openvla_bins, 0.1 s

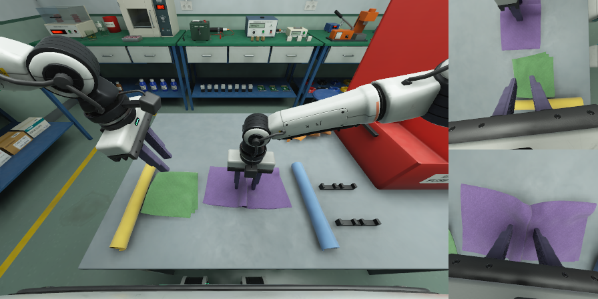R 74 128 536, 0 67 75, 100 6 -5, 48. L -164 33 411, 17 55 82, 3 83 -56, 30. Base. Head 0 48. Camera 1299, 0 -67 -74

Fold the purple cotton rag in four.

128 128 128 128 128 128 115 128 128 128 128 128 128 60 128 128 128 128 128
